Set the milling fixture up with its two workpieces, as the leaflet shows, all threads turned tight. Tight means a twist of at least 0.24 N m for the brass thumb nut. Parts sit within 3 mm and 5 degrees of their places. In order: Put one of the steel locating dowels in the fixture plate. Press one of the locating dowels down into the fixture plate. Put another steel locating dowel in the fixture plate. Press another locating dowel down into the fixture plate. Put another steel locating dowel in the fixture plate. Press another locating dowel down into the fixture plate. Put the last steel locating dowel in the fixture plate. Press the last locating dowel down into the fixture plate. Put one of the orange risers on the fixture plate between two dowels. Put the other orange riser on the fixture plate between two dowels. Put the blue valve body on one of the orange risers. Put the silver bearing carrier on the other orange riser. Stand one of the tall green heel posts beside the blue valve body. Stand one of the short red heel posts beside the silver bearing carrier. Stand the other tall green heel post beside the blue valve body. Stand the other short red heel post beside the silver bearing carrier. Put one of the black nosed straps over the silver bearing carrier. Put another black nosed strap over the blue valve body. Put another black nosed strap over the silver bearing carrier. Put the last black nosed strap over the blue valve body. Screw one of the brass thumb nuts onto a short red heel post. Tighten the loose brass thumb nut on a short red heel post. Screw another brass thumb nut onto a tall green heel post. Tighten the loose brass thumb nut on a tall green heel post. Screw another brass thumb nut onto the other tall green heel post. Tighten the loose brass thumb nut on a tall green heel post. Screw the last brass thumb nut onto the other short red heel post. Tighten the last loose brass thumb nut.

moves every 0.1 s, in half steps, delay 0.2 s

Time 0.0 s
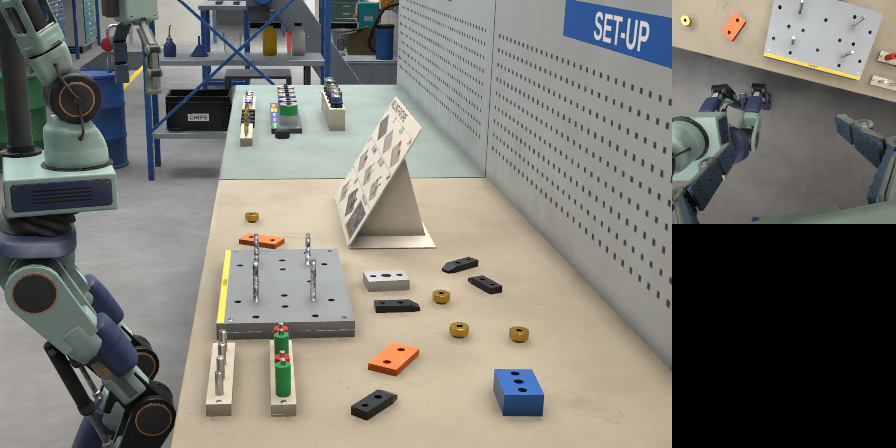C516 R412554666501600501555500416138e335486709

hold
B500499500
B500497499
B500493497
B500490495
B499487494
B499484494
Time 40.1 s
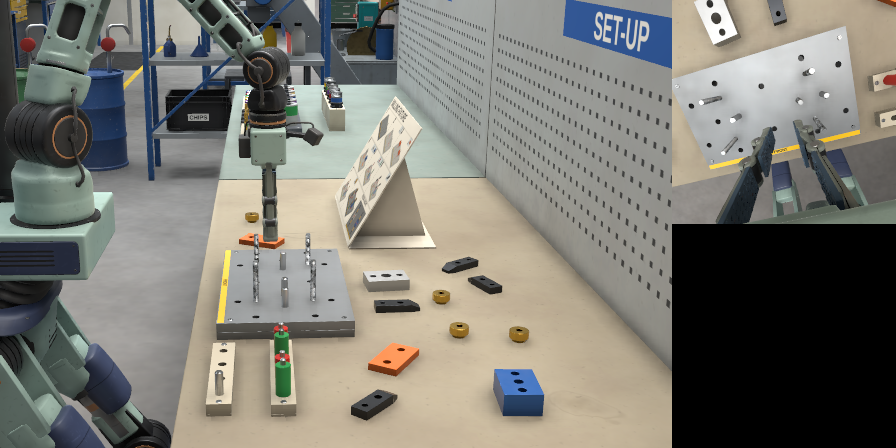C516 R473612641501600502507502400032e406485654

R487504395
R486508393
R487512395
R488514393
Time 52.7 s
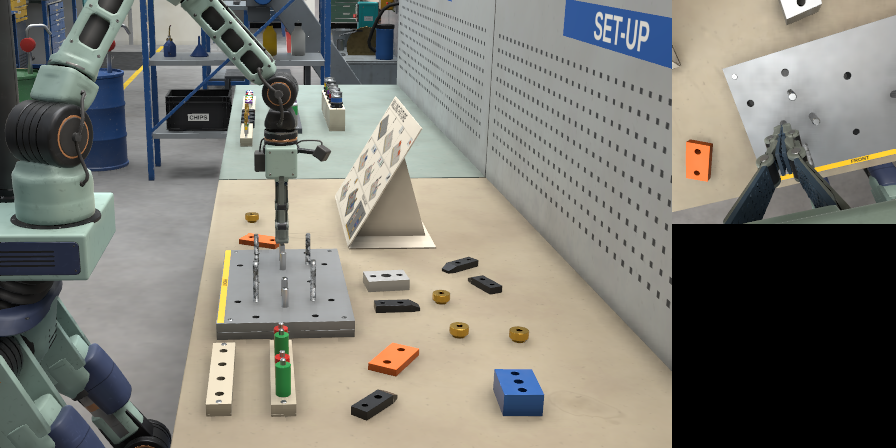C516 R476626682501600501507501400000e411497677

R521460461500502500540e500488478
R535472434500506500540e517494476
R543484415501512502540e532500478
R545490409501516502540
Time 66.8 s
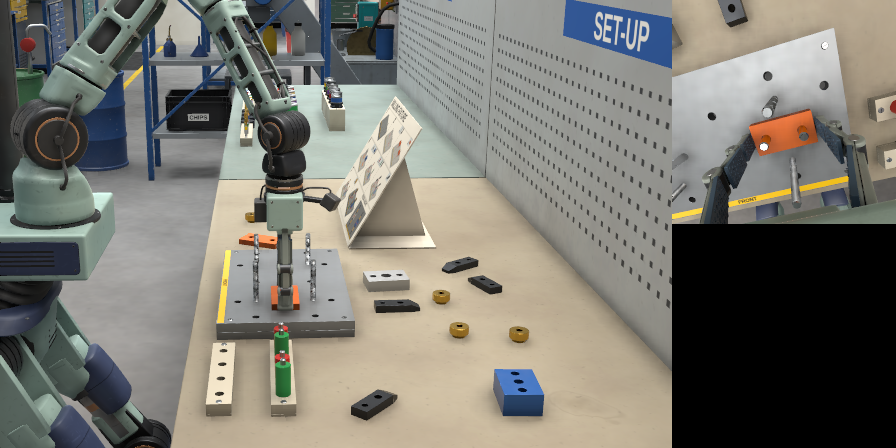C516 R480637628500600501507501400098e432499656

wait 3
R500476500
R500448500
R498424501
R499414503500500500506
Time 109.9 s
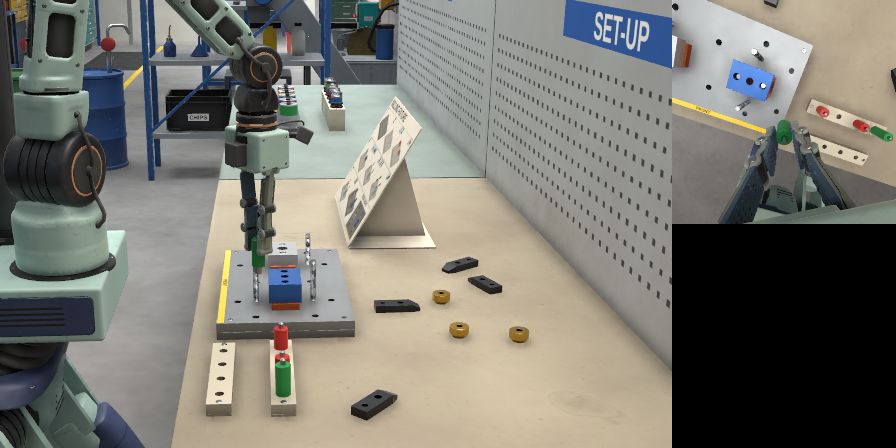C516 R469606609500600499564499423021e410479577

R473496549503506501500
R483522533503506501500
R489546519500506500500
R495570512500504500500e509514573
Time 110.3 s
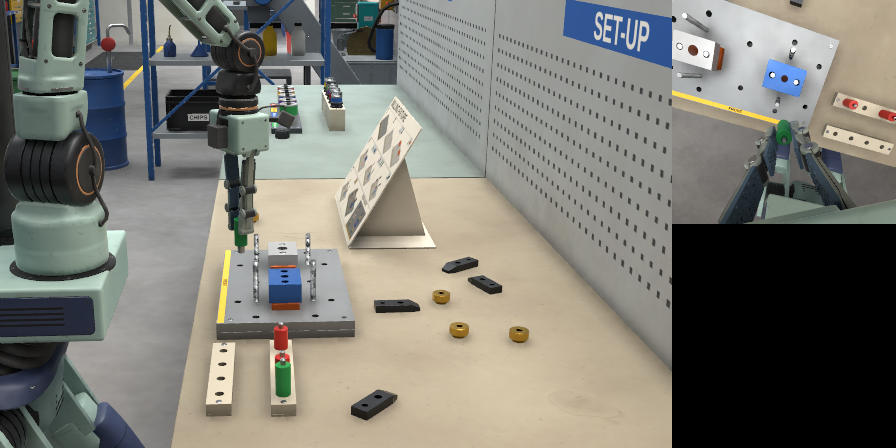C516 R461603624500600499559499419021e408479578

R498582505e517518581
R499574503e525520566
R501554497502502499500
R499528498
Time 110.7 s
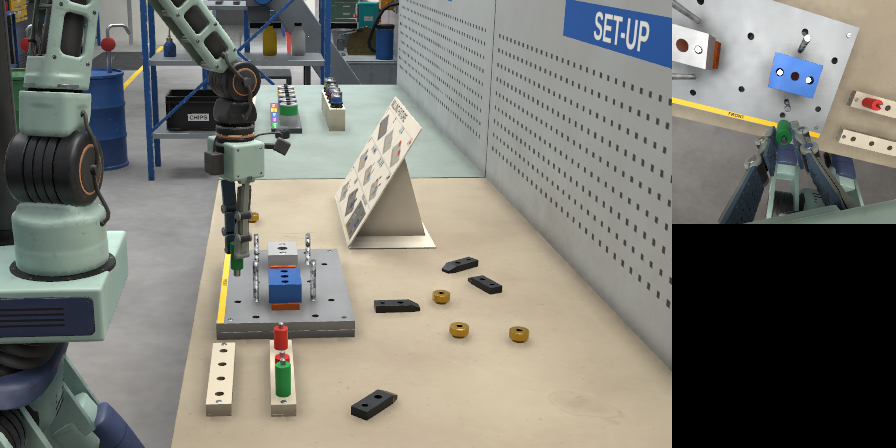C516 R460617627500600499556500417021e411482593

R500508500
hold
hold
hold
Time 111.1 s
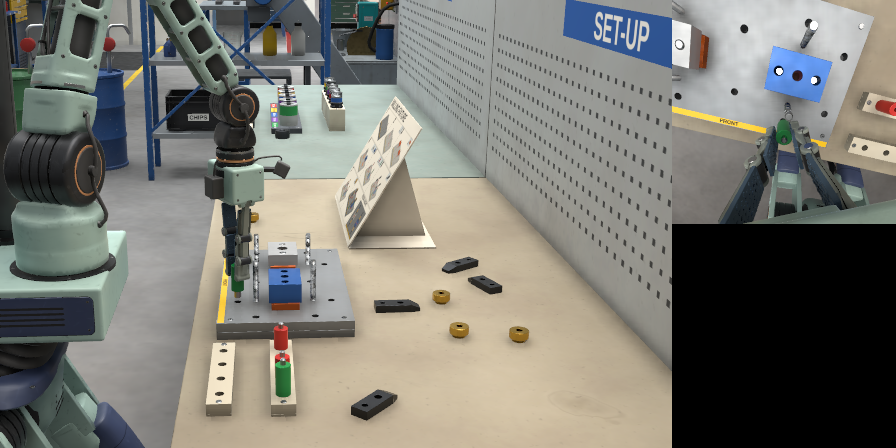C516 R460625627500600500556500417021e415484599

R499502503
R498506505497498499500
R497510504
R498508501
R500508500
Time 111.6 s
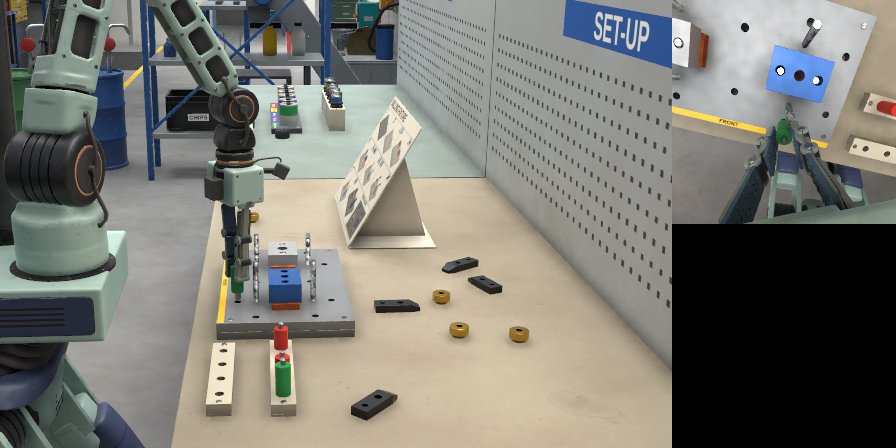C516 R459626627500600499556499417021e415485601

R502508499
R502508499
R500510500
R500508500
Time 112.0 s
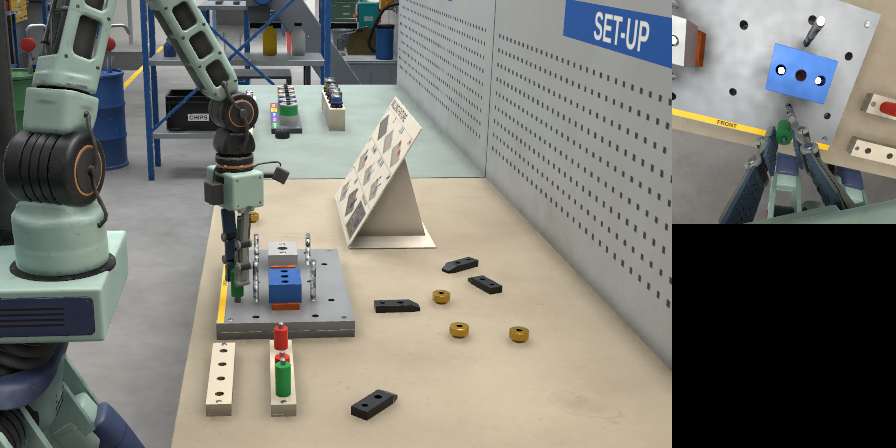C516 R459628627500600499556499417021e416486603

R500508500
R500508500
R500508500
R500506500
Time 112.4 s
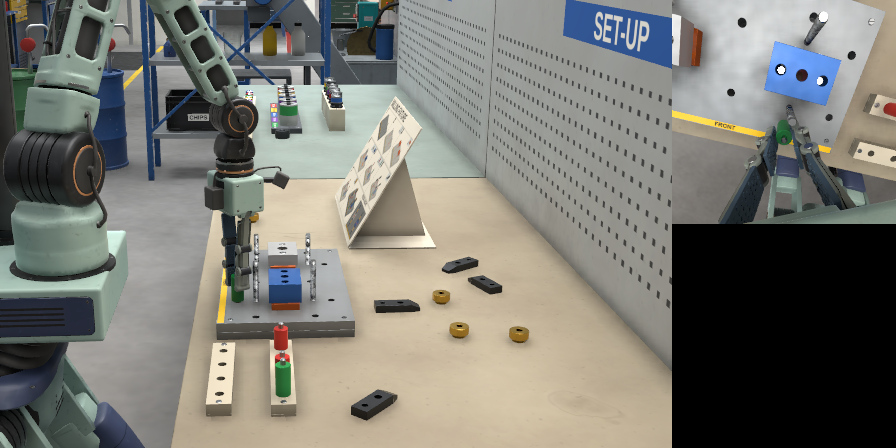C516 R459630627500600499556499417021e417486604

hold
hold
R500500500
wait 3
R500500500500500500517
hold
hold
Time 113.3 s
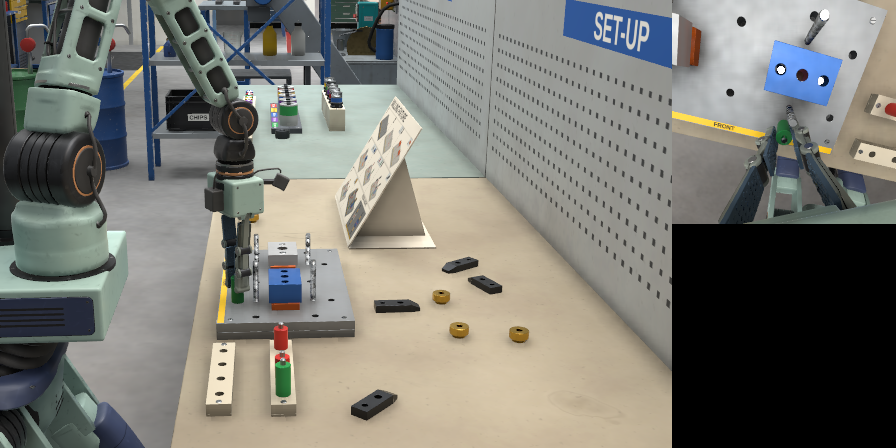C516 R459631627500600499556499417021e417487605

hold
hold
hold
R500474500
R500446500500500500504
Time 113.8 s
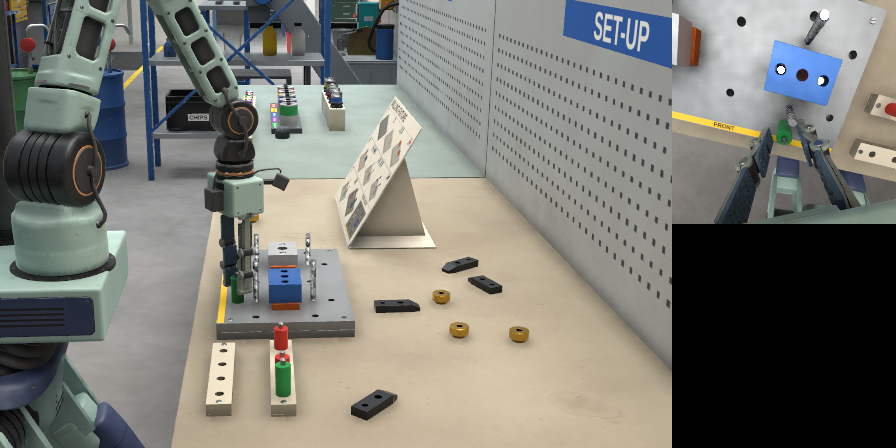C516 R459631627500600499556499417038e417487605

R499430498
R504428494
R515444475
R526466452
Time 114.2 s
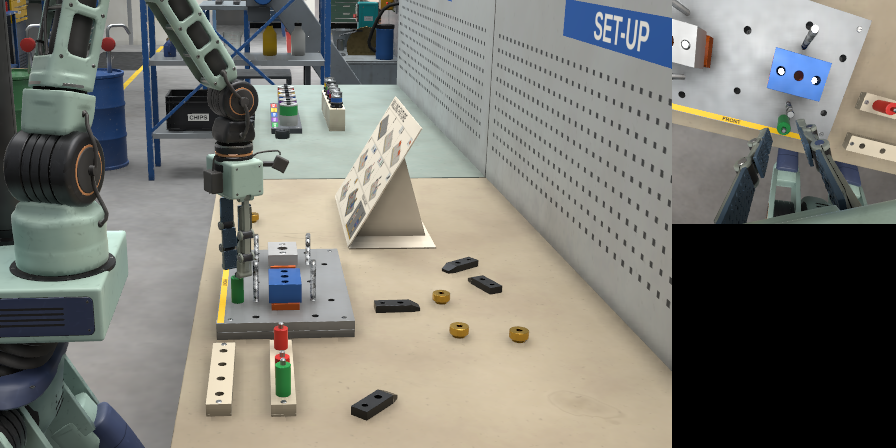C516 R459623627501600499556499417040e413483596

R536488427
R544506412
R549518405500500500500
R549524405500502500500
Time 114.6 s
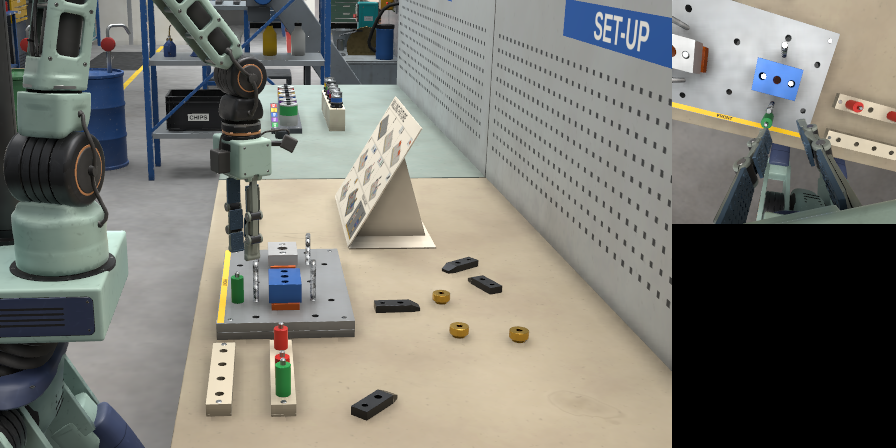C516 R464612617500600499556499417042e411480585

R548526406500502500500
R546528411
R535530434
R522530458e539514525
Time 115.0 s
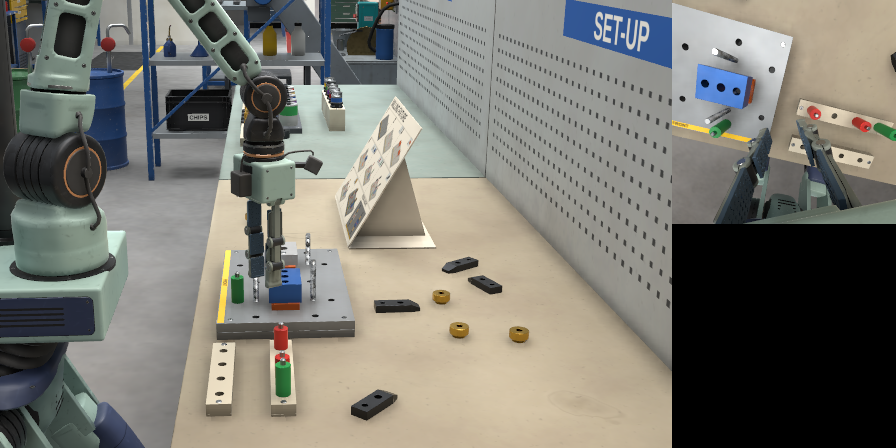C516 R474616599500600500556500417042e418481586

R512520479e523510520
hold
hold
hold
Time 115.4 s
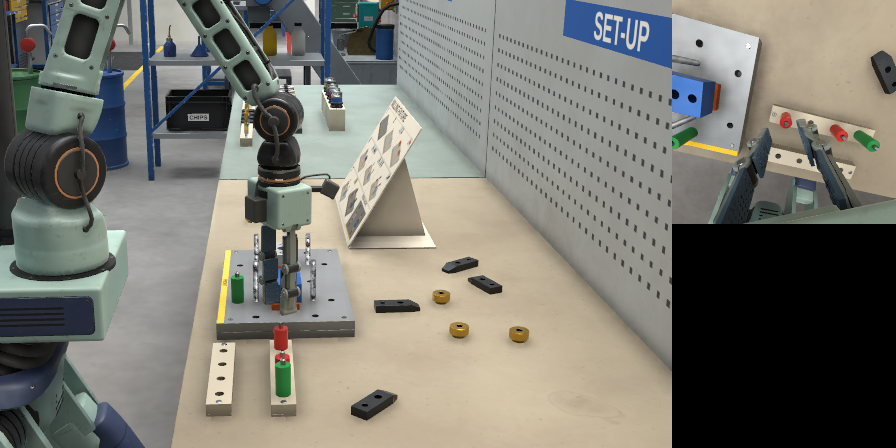C516 R481623586500600500556500417042e426484590

R503518501
R504534498502498499500
R502544499
R500546500500500500500
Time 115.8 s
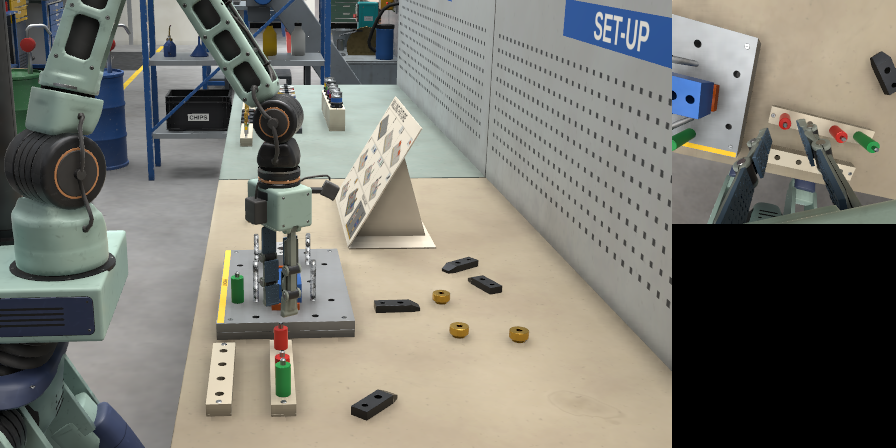C516 R481624586500600500556500417042e427485591

R500540500
R500530500
R500514500
hold
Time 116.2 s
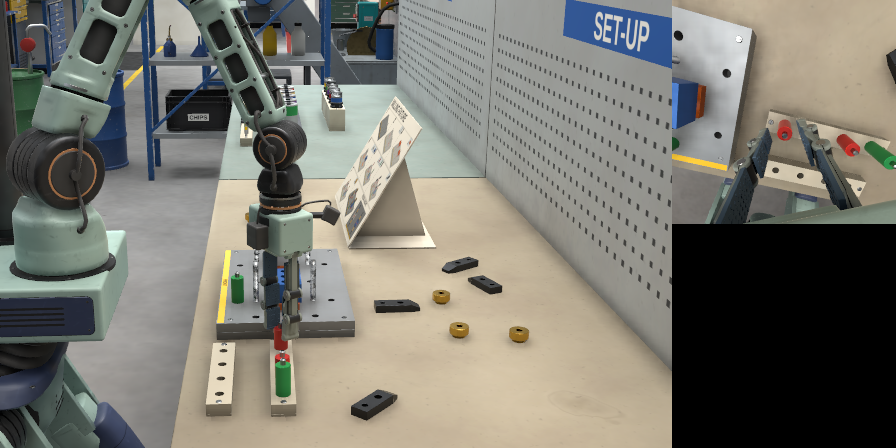C516 R481634586500600500556500417042e436489594

hold
R500500500500500500468
hold
hold
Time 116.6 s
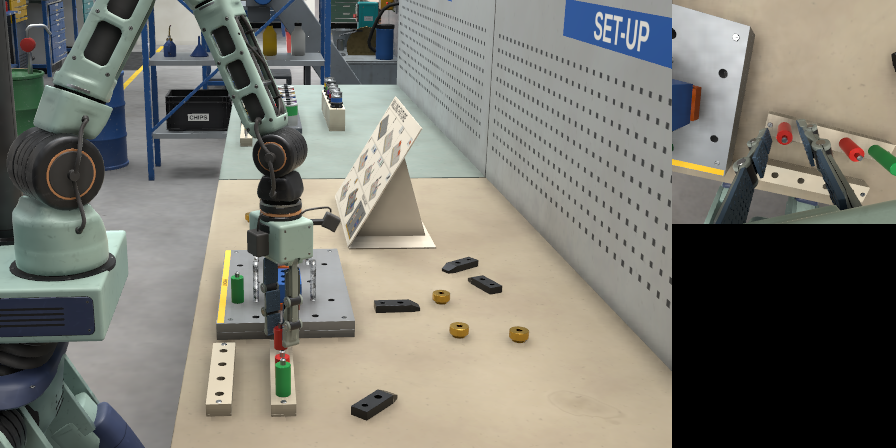C516 R481636586500600500556500417042e438490595

hold
hold
hold
hold
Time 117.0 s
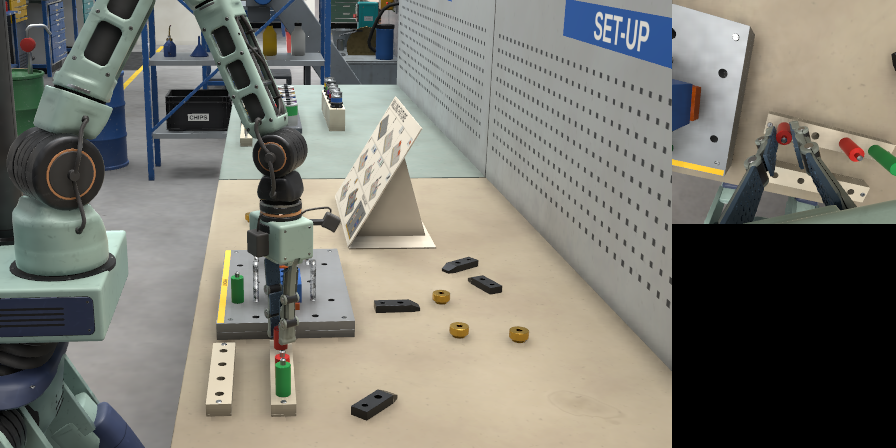C516 R481636586500600500556500417021e438490595

hold
R498476501
R498450505
R493436526
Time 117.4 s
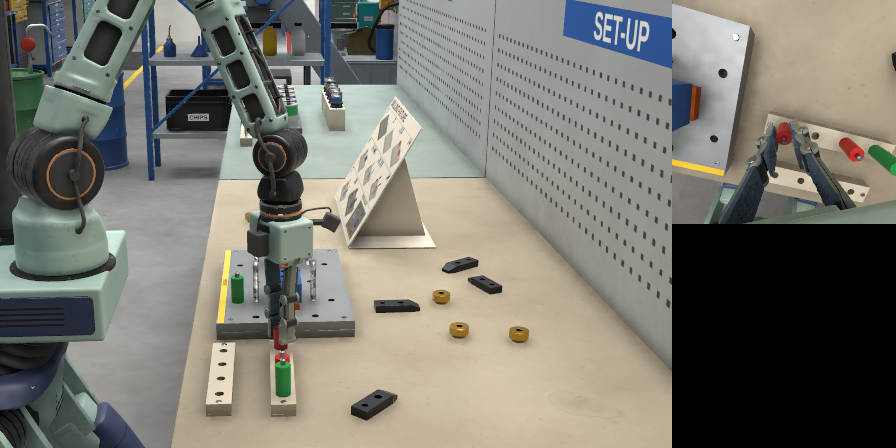C516 R481635586500600500556500417021e438490595

R487436546
R480442565
R479446579
R477448585
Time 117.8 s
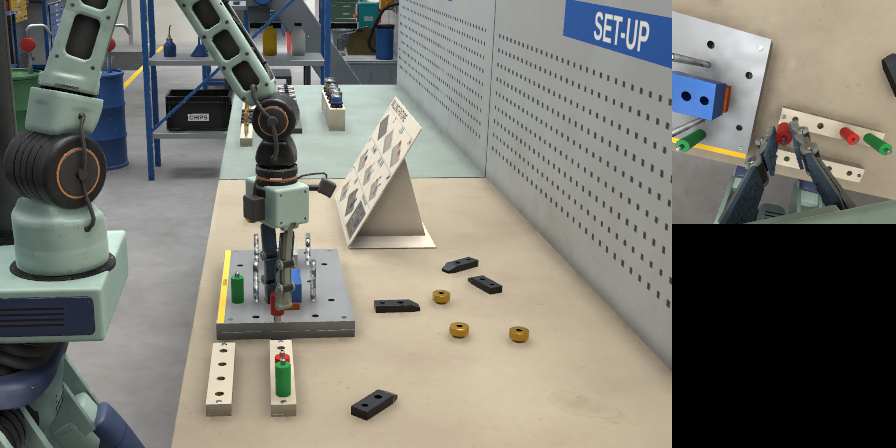C516 R479622593501600500556500417021e425484591

R476450583
R477452585
R475456590
R474470593
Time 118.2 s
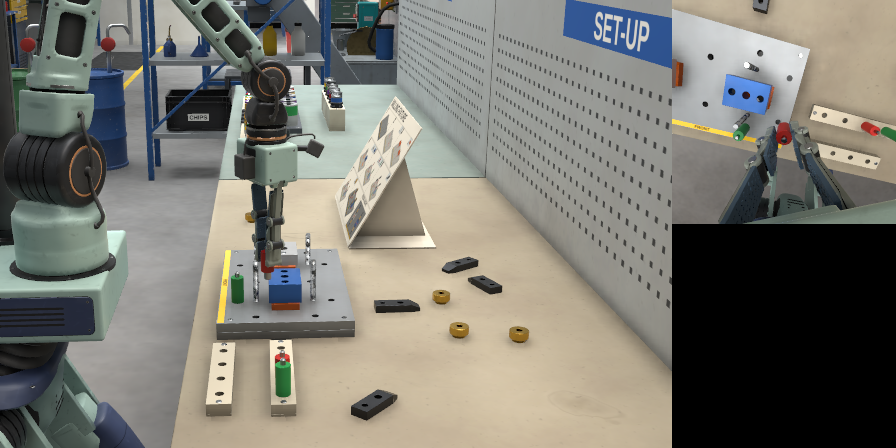C516 R474610611501600500556500417021e415481587

R474484597e491506536
R472500598e497510548
R473512595e507512546
R473518595e514516547
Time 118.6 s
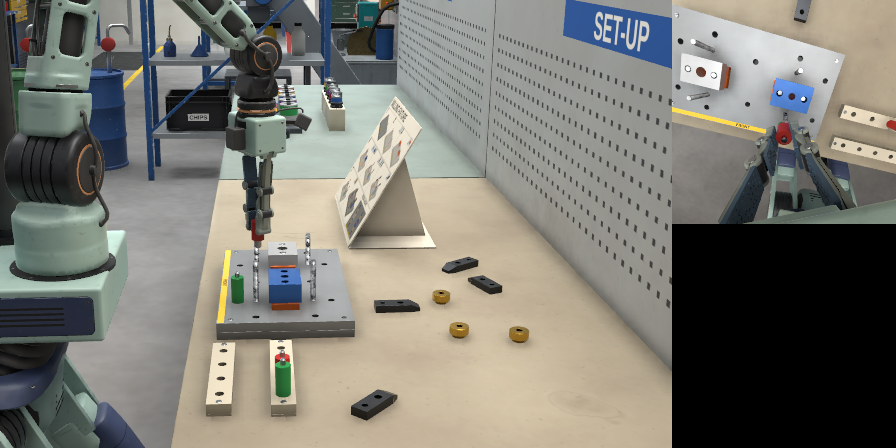C516 R469605629500600500556500417021e411481590

R474520597e517518549
R473522595e513520554
R474524593
R475528590
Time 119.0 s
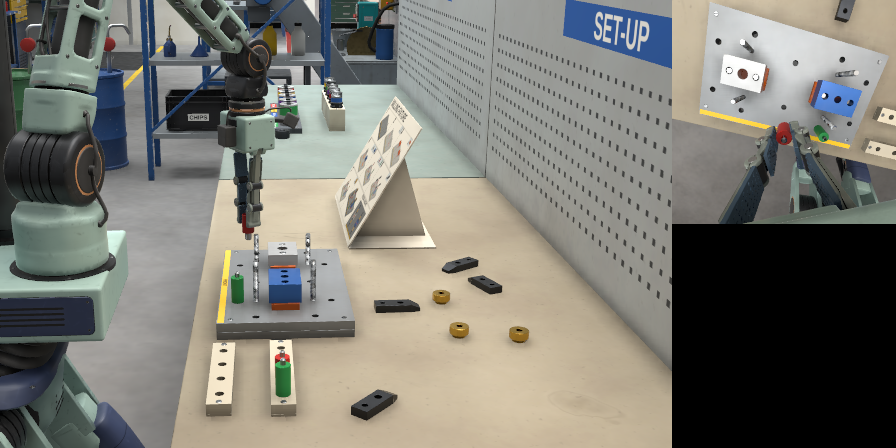C516 R462609653500600499556500417021e414485601

R478532582502500499500
R485542556
R491552531
R496554511
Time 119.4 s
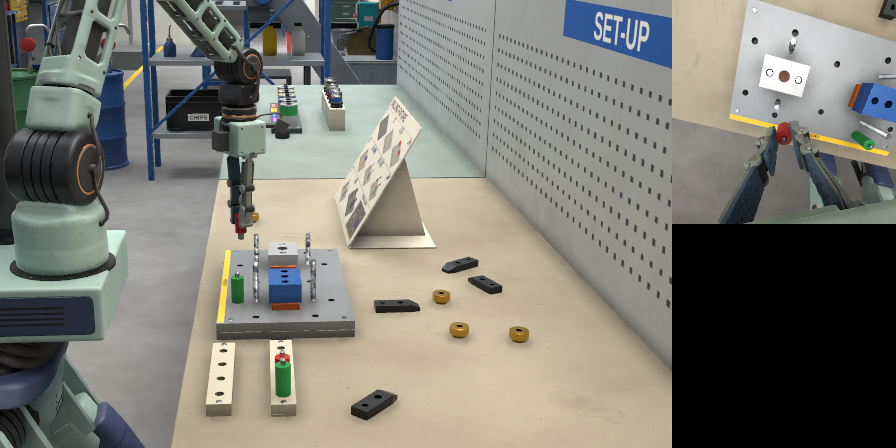C516 R456616672500600500556500417021e415491615

R500548500
R501528497
R502508499
hold
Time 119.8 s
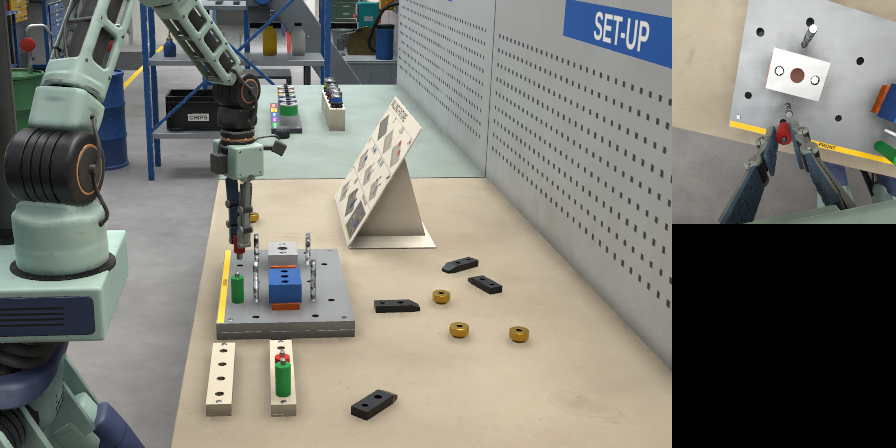C516 R456626674500600500556500417021e417496622

hold
R501502502
R501506502
R500508504
R500508504
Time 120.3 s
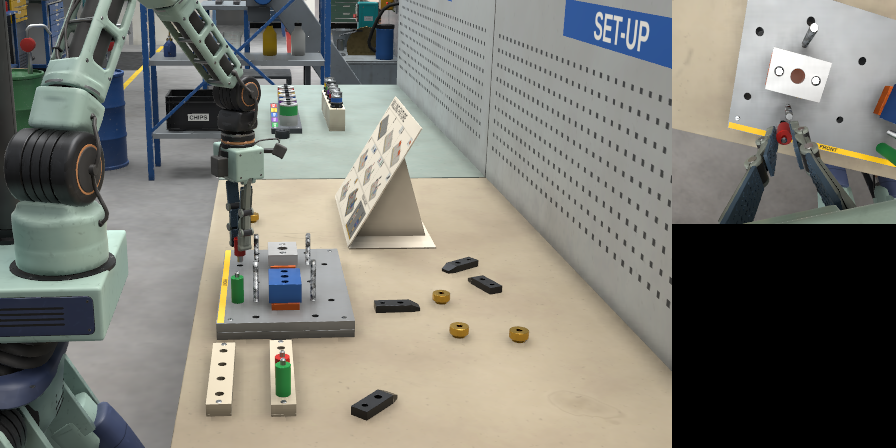C516 R456628674500600500556500417021e417497623

R501508502
R500510500
R499510498
R500510500
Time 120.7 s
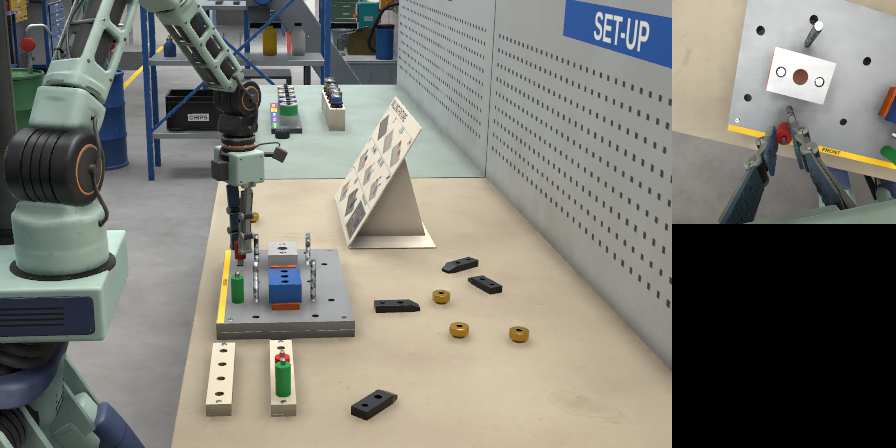C516 R456630675500600500556500417021e418498624

R500514500
R500510500
R500508500
R500508500
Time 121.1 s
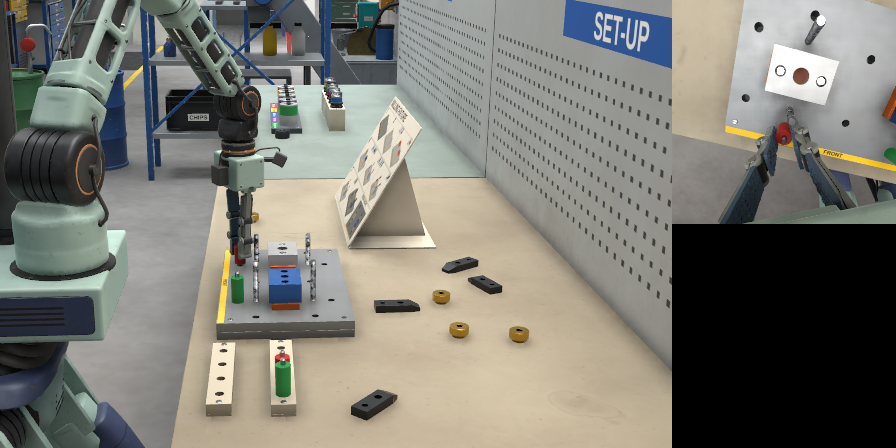C516 R456632675500600500556500417021e419499625

R500508500
hold
hold
R500500500
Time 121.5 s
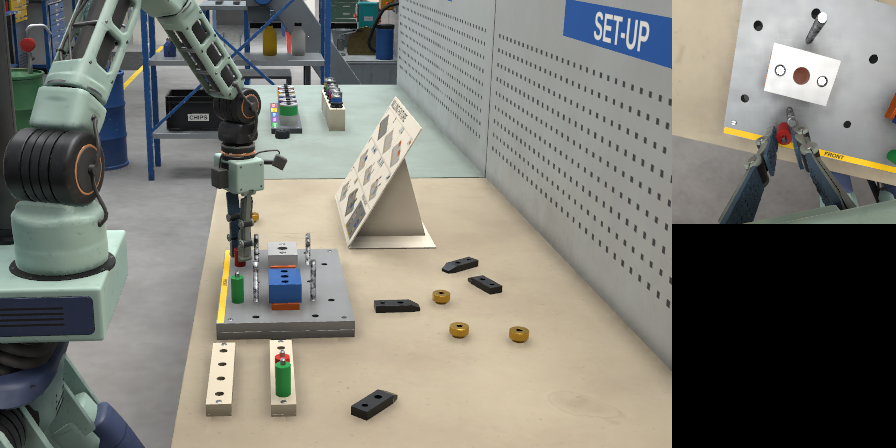C516 R456633675500600501556501417021e419500626

hold
hold
hold
R500500500500500500517
hold
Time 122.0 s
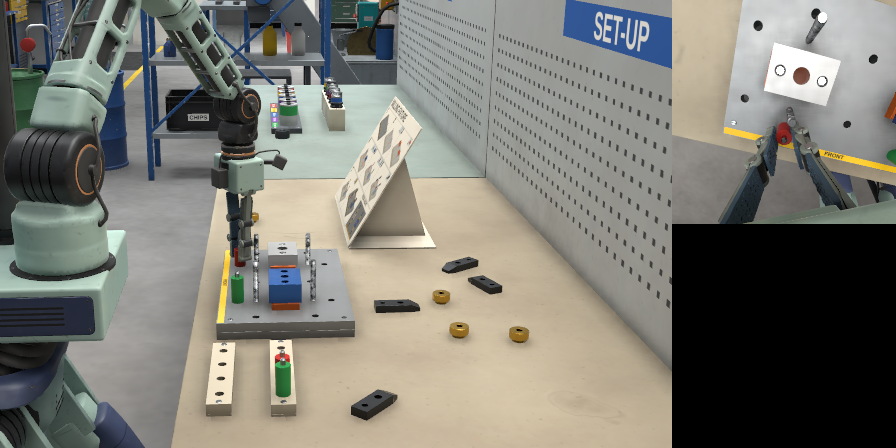C516 R456633675500600500556500417021e419499626

hold
hold
hold
hold
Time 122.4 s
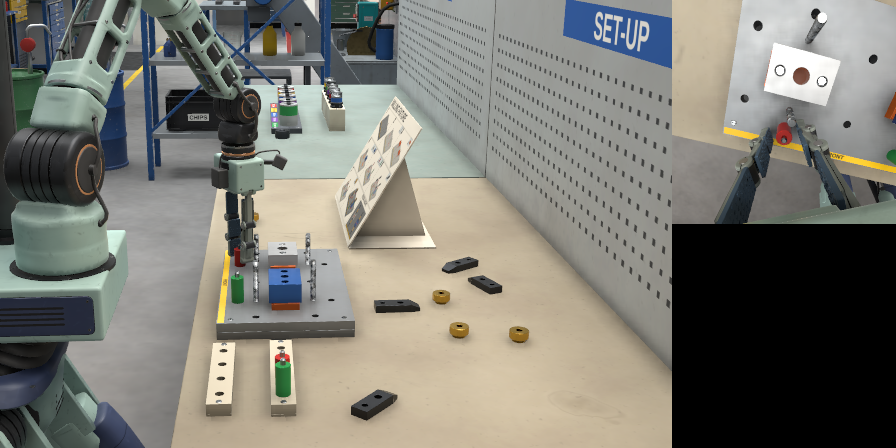C516 R456633675500600500556500417038e419499626

R500476500
R500450500500500500504
R501434497
R505432491
R509444469
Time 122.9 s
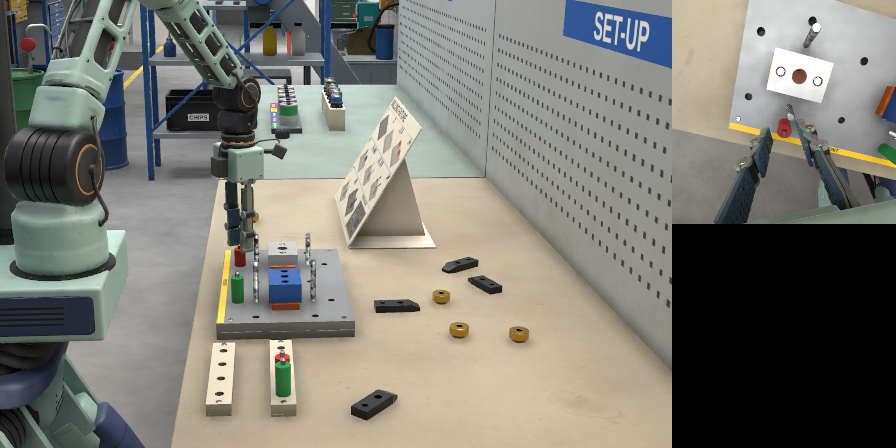C516 R456626675500600501556500417042e418497623

R516462441
R522476416501496502500
R525486401501494502500
R527492396498494501500
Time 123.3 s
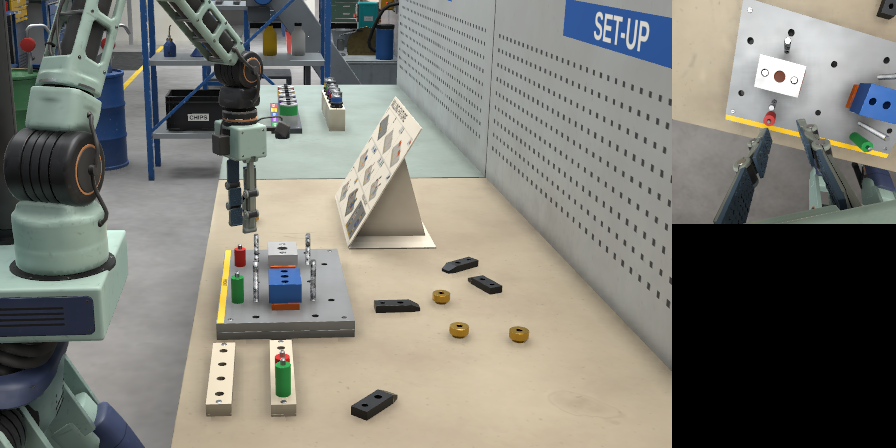C516 R458615666500600501556501417042e416490613

R525492397497494499500
R525494397498492501500
R526496394498492501500
R529500395498494501500
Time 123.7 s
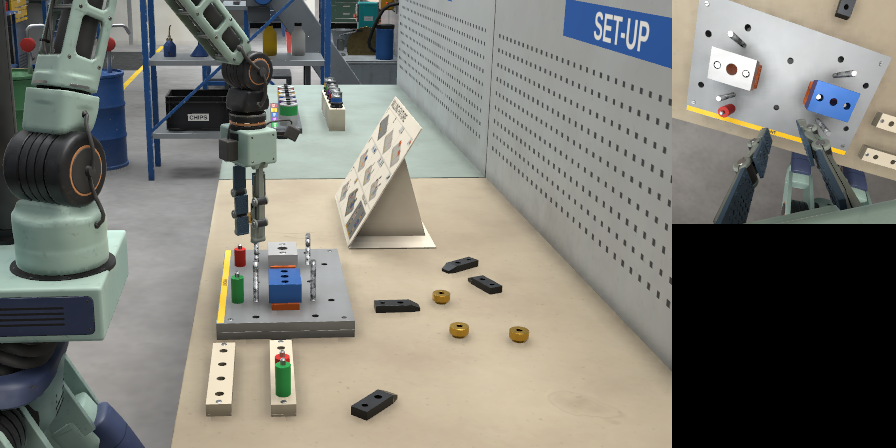C516 R464613643500600501561501420042e416484599

R528500397498494501500
R525502397497494499500
R525504397499494498500
R525504397500492500500
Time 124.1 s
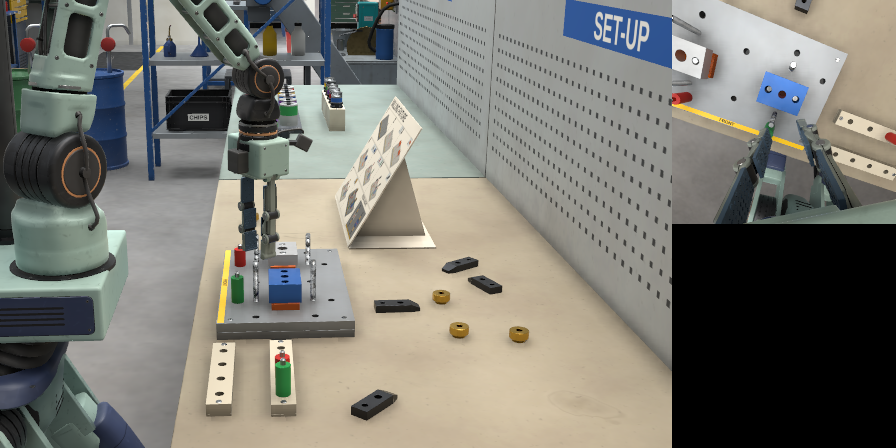C516 R470613620499600501565502424042e416481588

R526506394498492501500
R525508397497494499500
R524508395497494499500
R521508396497492499500
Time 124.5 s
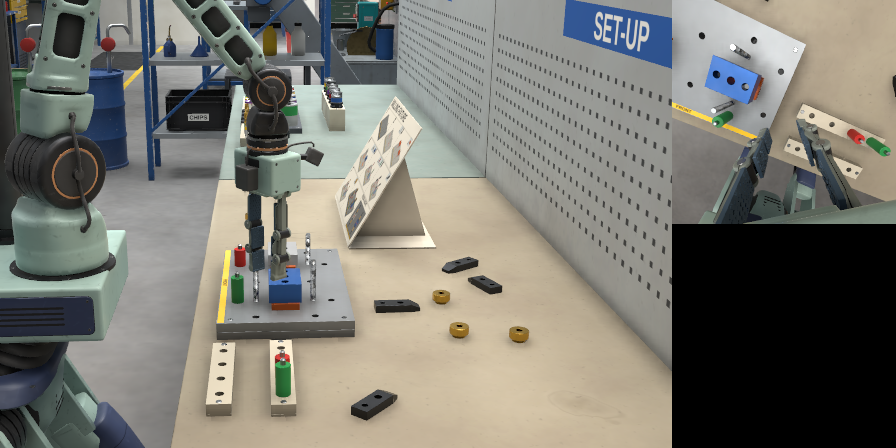C516 R476614597499600502569502427042e417480581

R519510397498492501500e521504498
R518508396498494501500e529506499
R518508396497494499500e533506495
R516510396497494499500e537508493
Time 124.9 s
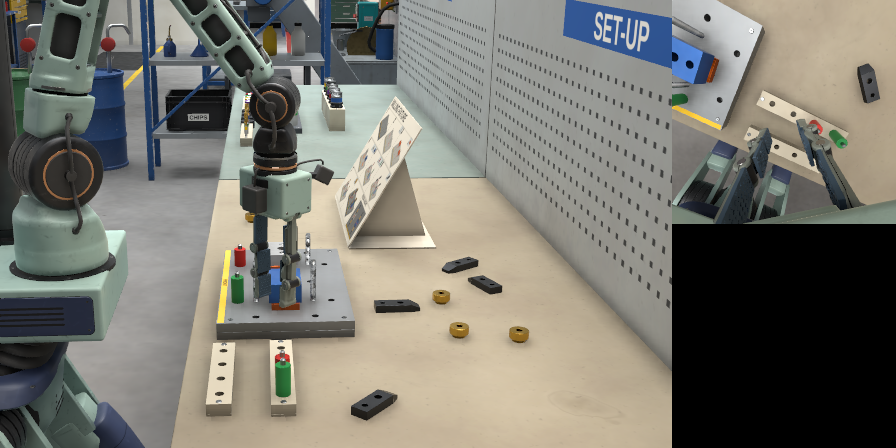C516 R480616574499600502573502431042e420481578

R514512404
R512518428499496498500
R509522449499498498500
R504514476
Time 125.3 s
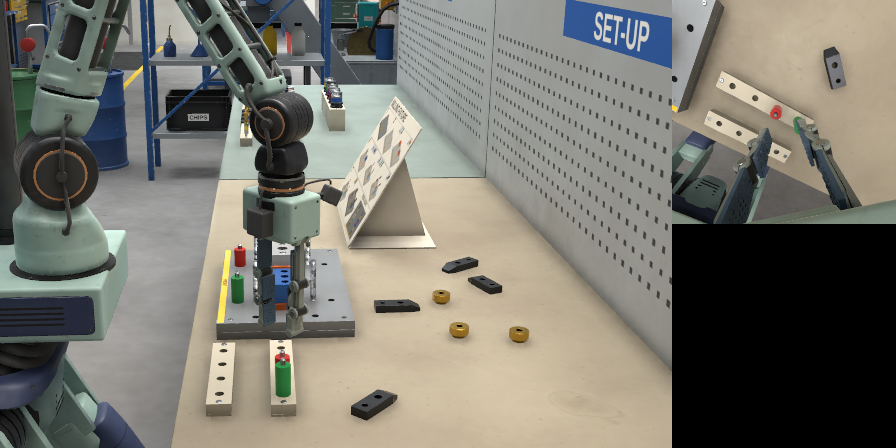C516 R483618552499600501575501434042e428483577

hold
R500500500
hold
R502504499
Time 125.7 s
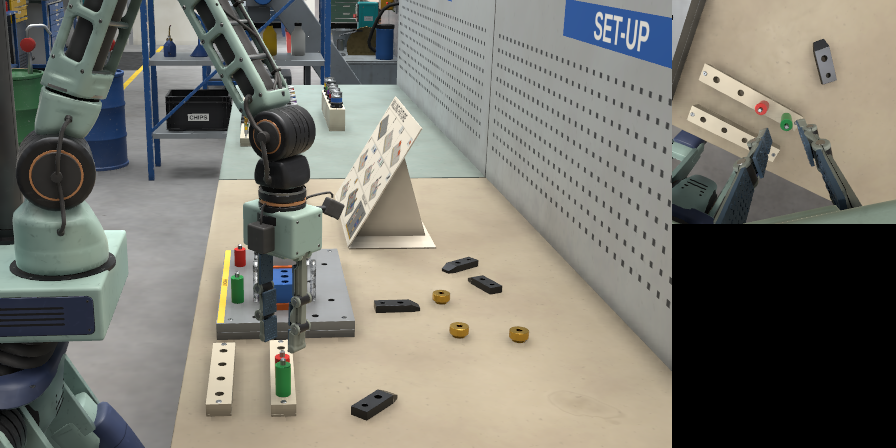C516 R484620547500600501575501434042e433484575

R501516497498500501500
R502530495
R503542496498498501500
R501546497
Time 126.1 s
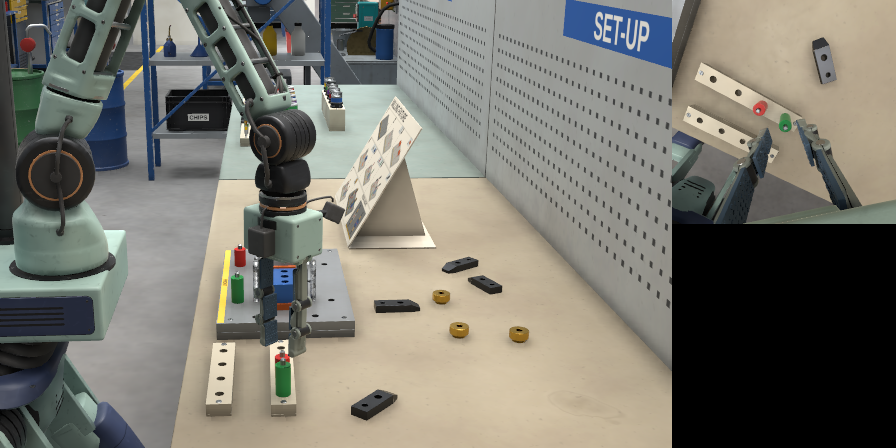C516 R484623547499600500575501434042e435485575

R500540500
R500530500
R500516500
hold
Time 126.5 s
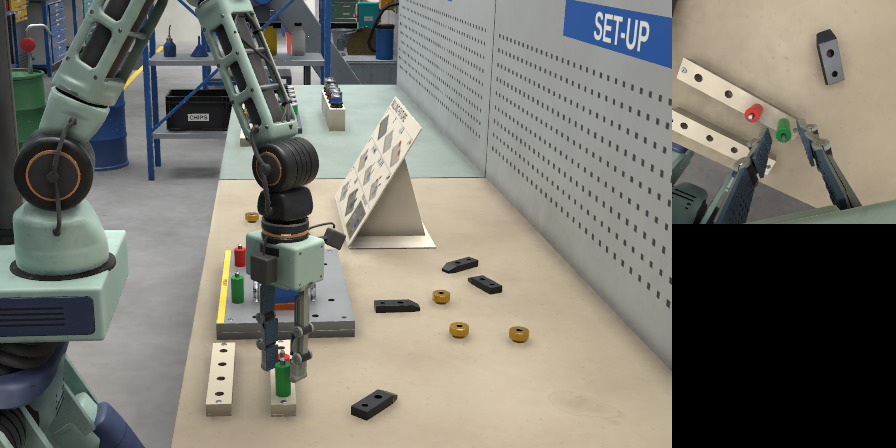C516 R484632546499600500576501435042e444489575

hold
R498500501500502500468
hold
R500500500500500500500
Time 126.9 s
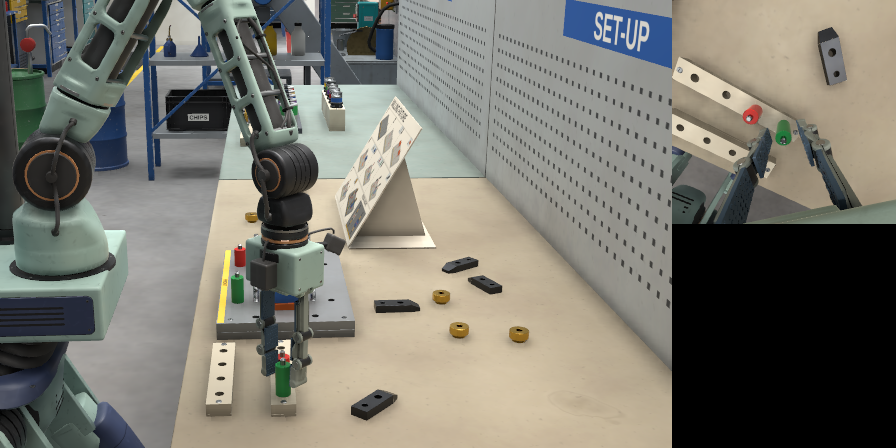C516 R484633546499600500576500435042e445490575

hold
hold
hold
hold
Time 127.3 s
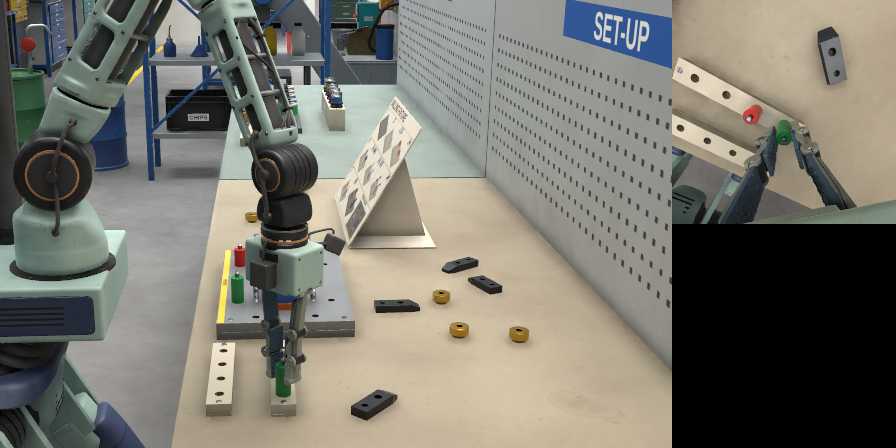C516 R484633546499600500576500435021e445490575

hold
R500472500
R502442504
R503424516500502500500
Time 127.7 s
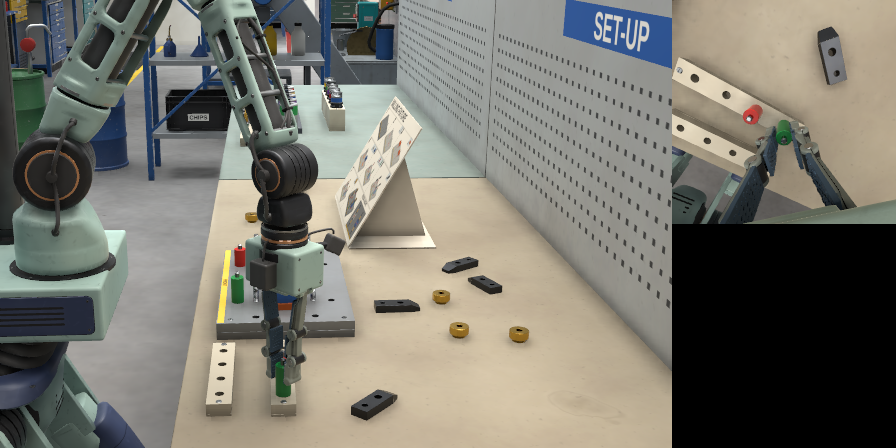C516 R484633546499600500576500434021e445490575

R507420532500504500500
R510436557500506500500
R514456580500508500500
R519480595501508502500
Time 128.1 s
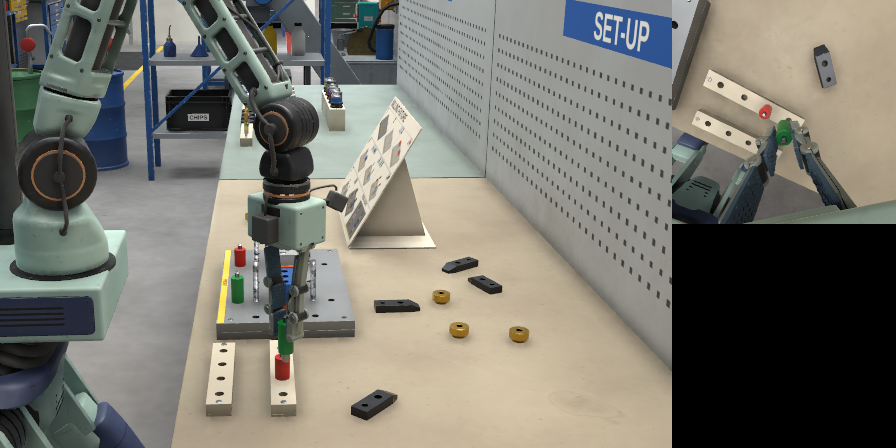C516 R485617551500600500574500433021e432484576

R521492603501510502500e499502534
R520498606500510500500e503506538
R521498608502510499500e502506537
R521496608502510499500
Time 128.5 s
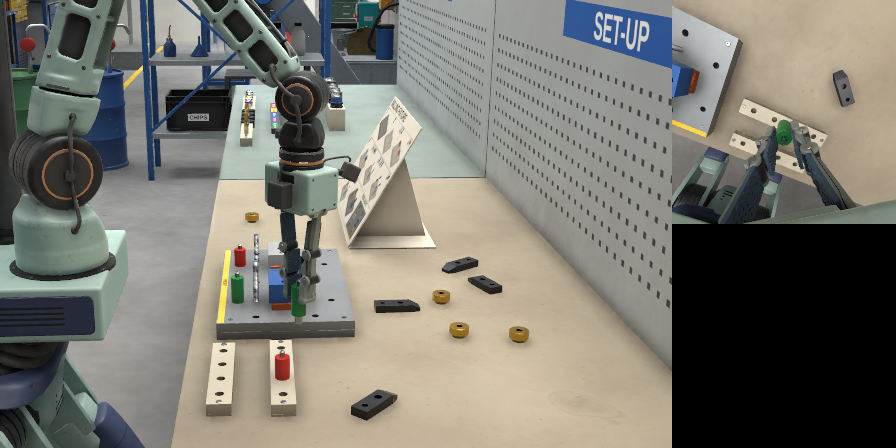C516 R489612570499600499570500429021e426482581

R519496604502510499500
R520496606502510499500
R520496606502510499500
R520496606502510499500
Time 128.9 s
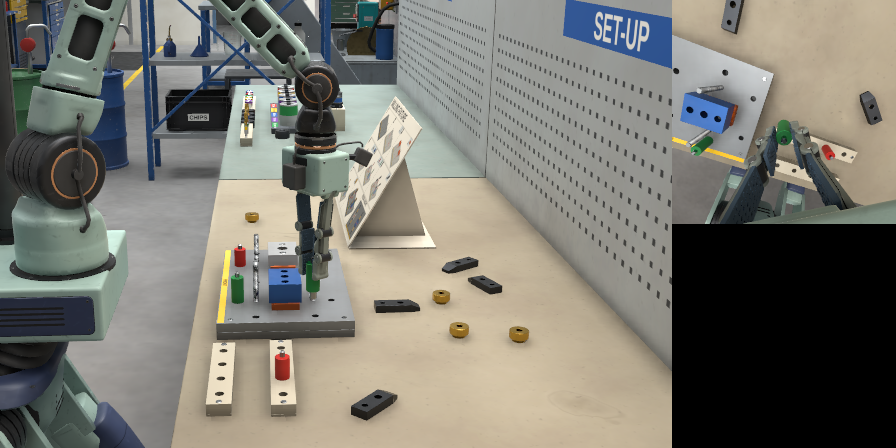C516 R494612596499600499564500423021e427484590

R521498603500510500500
R519502595500508500500e512524552
R515510582502506499500e512524548
R509528551
